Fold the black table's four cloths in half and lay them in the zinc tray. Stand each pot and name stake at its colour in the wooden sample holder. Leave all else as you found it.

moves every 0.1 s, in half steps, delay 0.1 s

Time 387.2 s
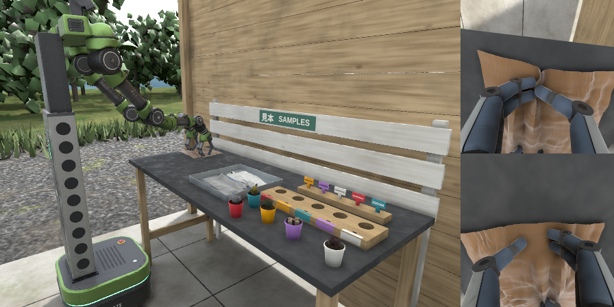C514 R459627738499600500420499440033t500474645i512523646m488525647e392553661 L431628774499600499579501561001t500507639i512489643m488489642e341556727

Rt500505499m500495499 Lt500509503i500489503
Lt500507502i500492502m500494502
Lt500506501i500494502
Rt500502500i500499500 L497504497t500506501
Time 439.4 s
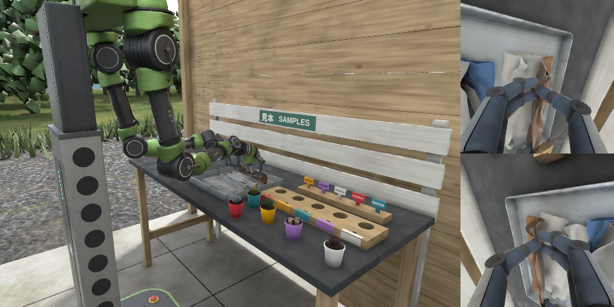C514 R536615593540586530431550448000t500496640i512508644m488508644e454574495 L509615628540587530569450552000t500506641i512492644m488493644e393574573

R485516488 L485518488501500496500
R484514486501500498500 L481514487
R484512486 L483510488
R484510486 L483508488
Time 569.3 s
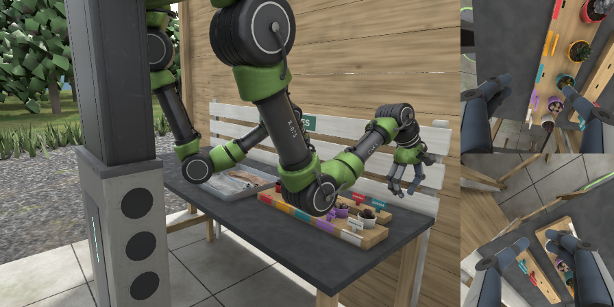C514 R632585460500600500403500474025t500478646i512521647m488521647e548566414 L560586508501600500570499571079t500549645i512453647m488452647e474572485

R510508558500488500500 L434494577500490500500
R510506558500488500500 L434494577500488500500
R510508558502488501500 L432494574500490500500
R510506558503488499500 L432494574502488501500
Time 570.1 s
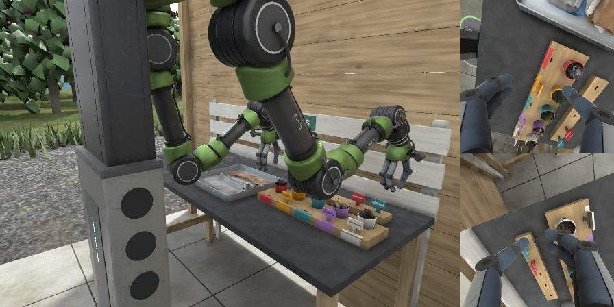C514 R636588480500600500408500461025t500478646i512521647m488521647e553560424 L539584534500600500560500580079t500549645i512453647m488452647e462574489

R503516552500490500500 L441498573500484500500
R500520549501488498500 L441498573502486501500
R500522549503488499500 L442496571502486501500
R499522546503488499500 L443496569502486501500
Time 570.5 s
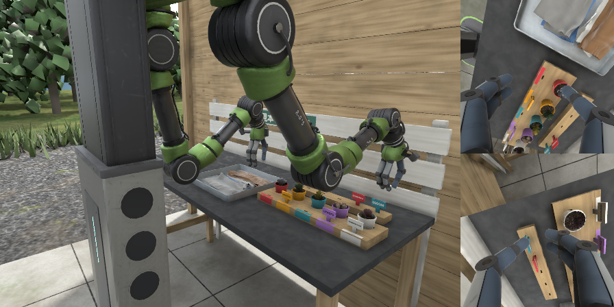C514 R637591489500600499410500456025t500478646i512521647m488521647e556557428 L529584547501600500552500585079t500549645i512453647m488452647e459575490

R499520546502490501500 L444496565500486500500
R500520544500490500500 L446496564500486500500
R500520544500490500500 L449498563500486500500
R499520540500490500500 L450498561502486501500
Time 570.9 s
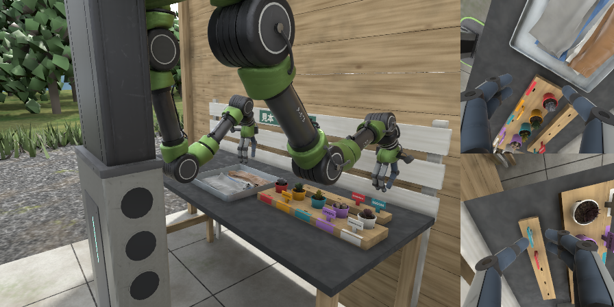C514 R637595497500600500413500450025t500478646i512521647m488521647e557554432 L520583558501600500545500589079t500549645i512453647m488452647e458574493

R499524534501492498500 L453498558502488501500
R499526527501494498500 L454496554502488501500
R500530519500494500500 L455496550500488500500
R499532515502494501500 L458496549500488500500
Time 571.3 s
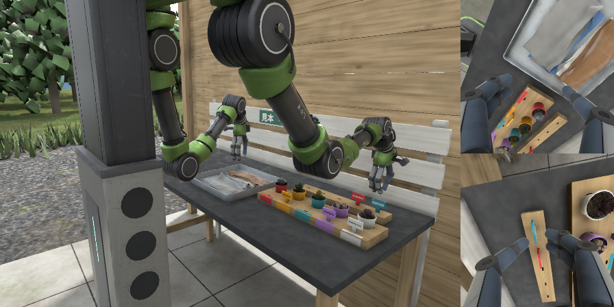C514 R637600503500600499416500446025t500478646i512521647m488521647e558552435 L512583569501600500538500592079t500549645i512453647m488452647e458574496

R501532511502494501500 L461498546500490500500
R499530508 L467498541502492501500
R501520504 L476498528
hold
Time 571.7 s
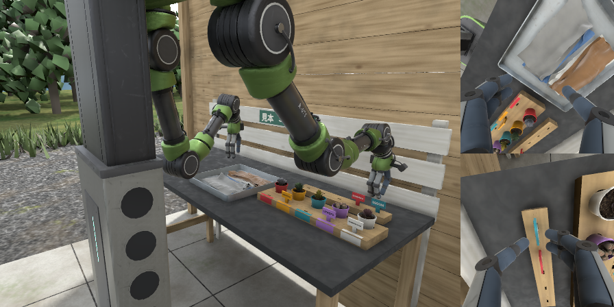C514 R638605505500600500417499444025t500478646i512521647m488521647e559550437 L506583577501600500533500594079t500549645i512453647m488452647e458573499

L495498502500498500500
R499498497
L499498497
hold
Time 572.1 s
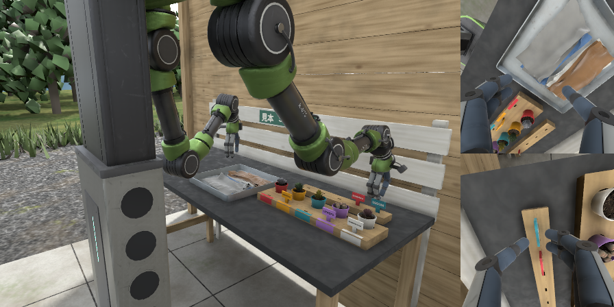C514 R638606505500600500417500444025t500478646i512521647m488521647e559550437 L505583578501600500532500595079t500549645i512453647m488452647e458573500

hold
hold
R499498496 L499498496
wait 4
R501504498500498500500
R501508498
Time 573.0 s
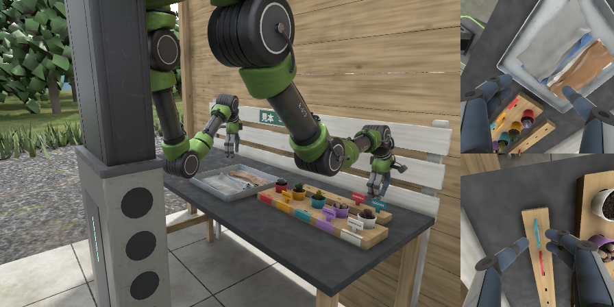C514 R638606505500600500417500444025t500478646i512521647m488521647e559550437 L505583577501600500532500595079t500549645i512453647m488452647e458573500

R501514496
R501516496501498498500 L501498498
R501518498
R499520497
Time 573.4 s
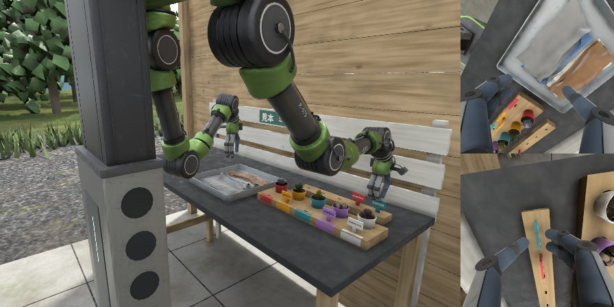C514 R638608505500600500418500443025t500478646i512521647m488521647e560550437 L505583577501600500532500595079t500549645i512453647m488452647e458573500

R498520499
R498518499
R499516497
R499512497
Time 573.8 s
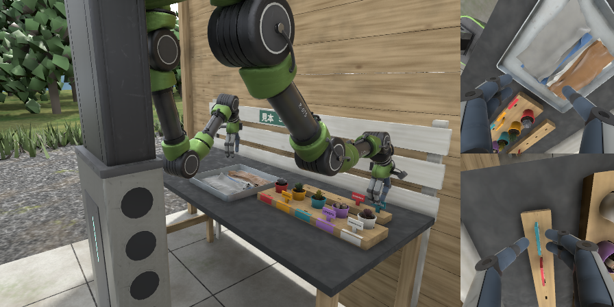C514 R638612505500600500418500442025t500478646i512521647m488521647e560550437 L505583577501600500532500595079t500549645i512453647m488452647e458573500

R499508497
hold
hold
hold
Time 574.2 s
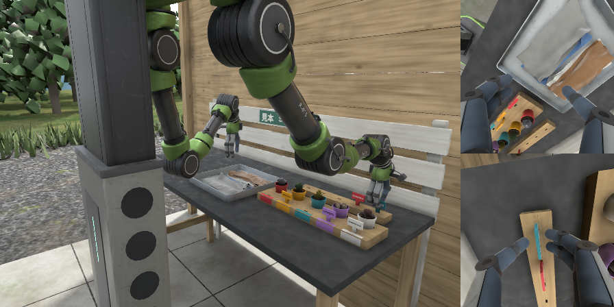C514 R638614505500600500418500442025t500478646i512521647m488521647e560550437 L505583577501600500532500595079t500549645i512453647m488452647e458573500

Rt500504500i500495500m500495500
Rt500505500i500494500m500494500
Rt500505500i500494500m500494500
Rt500505500i500494500m500494500
Rt500505500i500494500m500494500
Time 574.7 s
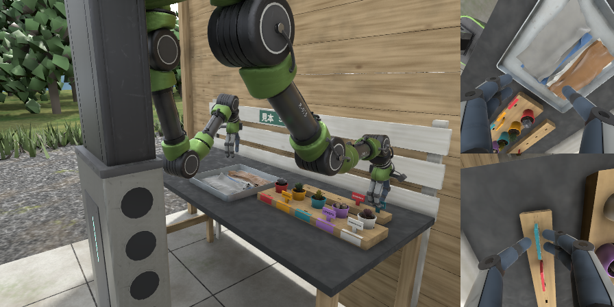C514 R638614505500600500418500442016t500483646i512516647m488516647e560550437 L505583577501600500532500595079t500549645i512453647m488452647e458573500

Rt500505500i500494500m500494500
Rt500505500i500494500m500494500
Rt500505500i500494500m500494500
Rt500501499i500497499m500497499
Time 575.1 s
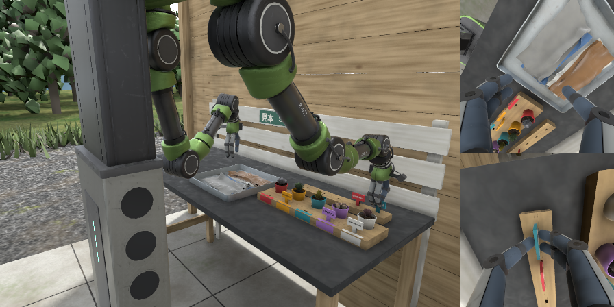C514 R638614505500600500418500442004t500488646i512509647m488510647e560550437 L505583577501600500532500595079t500549645i512453647m488452647e458573500

Rt500505497i500496497m500496497
Rt500510495i500492496m500492496
Rt500514494i500491496m500491496
Ri500491496
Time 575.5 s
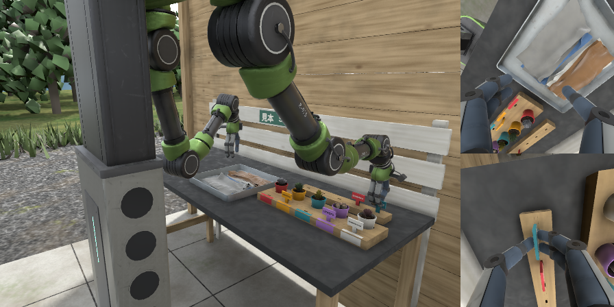C514 R638614505500600500418500442001t500489645i512507646m488508646e560550437 L505583577501600500532500595079t500549645i512453647m488452647e458573500

Rt500512495m500490496
Rt500511495i500490496
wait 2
R499492497
R499488497
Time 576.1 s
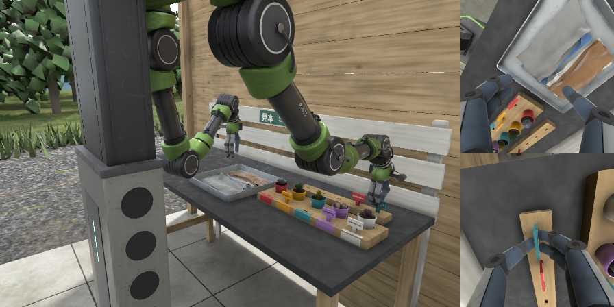C514 R638614505500600500418500442000t500491645i512508647m488508647e560550437 L505583577501600500532500595079t500549645i512453647m488452647e458573500

R499482497
R499480497
R499476497
R498474499
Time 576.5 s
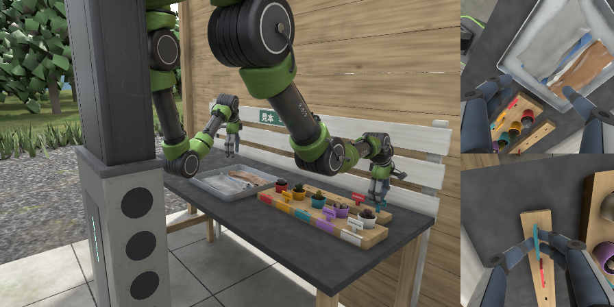C514 R638612505500600500418500442000t500491645i512507647m488508647e559550437 L505583577501600500532500595079t500549645i512453647m488452647e458573500

R498470499
R498468499500502500500
R499476497
R499486497
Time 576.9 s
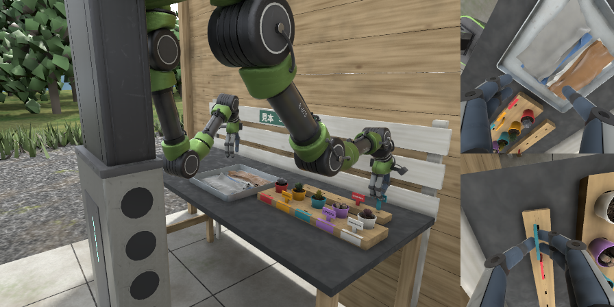C514 R638607505500600500418500442000t500491645i512508647m488508647e559550437 L505583577501600500532500595079t500549645i512453647m488452647e458573500

hold
hold
hold
R497486497
R494472498
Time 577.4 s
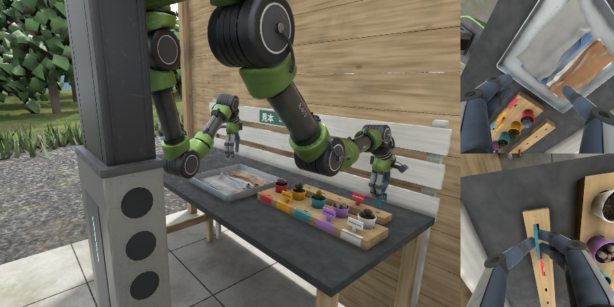C514 R638606505500600500418500443000t500491645i512508647m488508647e559550437 L505583577501600500532500595079t500549645i512453647m488452647e458573500

R494460498500502500500
R492454499
R485454499
R475456500499502502500
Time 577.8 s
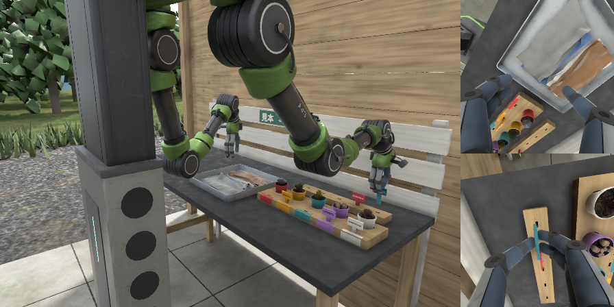C514 R638600505500600500417500444000t500491645i512508647m488508647e559550437 L505583577501600500532500595079t500549645i512453647m488452647e458573500

R466458501
R461458502
R457458502
R453462501
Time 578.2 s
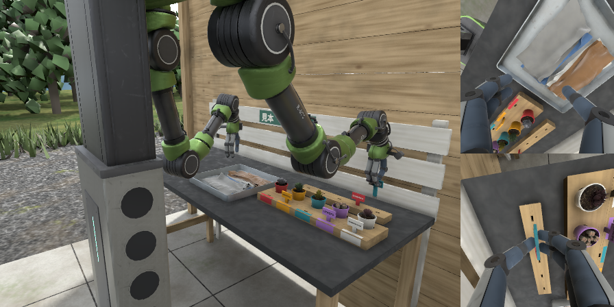C514 R633593505500600500417500444000t500491645i512508647m488508647e557552437 L505583577501600500532500595079t500549645i512453647m488452647e458573500

R447470501
R441478501
R436484501499498502500
R434486501
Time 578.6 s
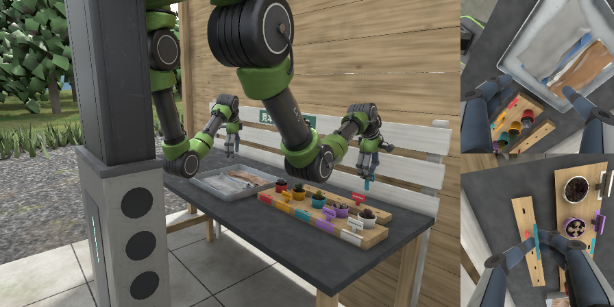C514 R624588506500600500417500444000t500491645i512508647m488508647e552555436 L505583577501600500532500595079t500549645i512453647m488452647e458573500

R432486502
R430486501499498502500
R430490501
R430494499
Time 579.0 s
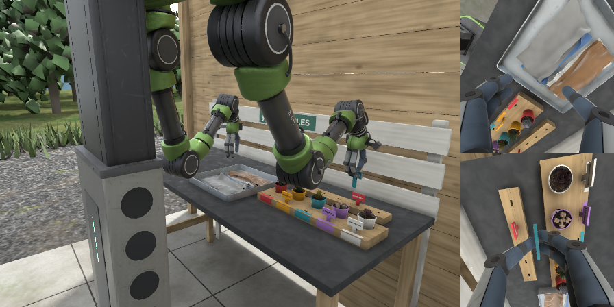C514 R613586507499600500418499443000t500491645i512508647m488508647e546559435 L505583577501600500532500595079t500549645i512453647m488452647e458573500

R429498497499498502500
R429498497499498502500
R429498497
R429498497499498502500
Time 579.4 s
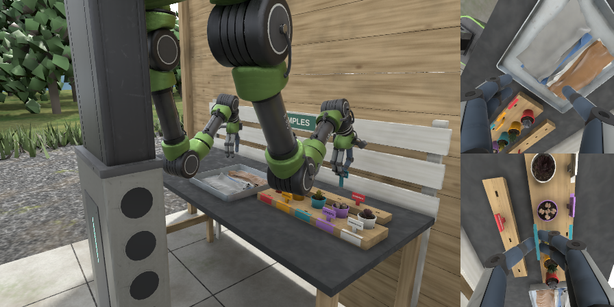C514 R601585507499600499418498443000t500491645i512508647m488508647e540562433 L505583577501600500532500595079t500549645i512453647m488452647e458573500

R429500497
R432500496499498502500
R434508494497498501500
R439518494 L499498497
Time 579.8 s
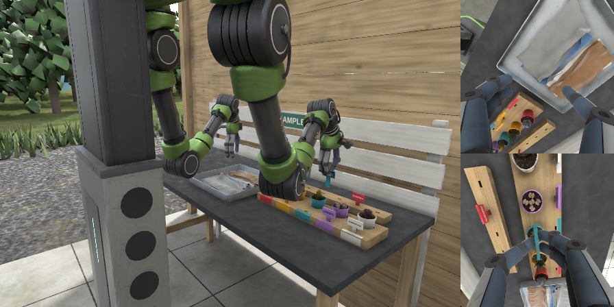C514 R589585507498600499419498442000t500491645i512508647m488508647e534565430 L505583577501600500532500595079t500549645i512453647m488452647e458573500

R441526493497498503500
R446528492
R452532492
R458536494499498502500
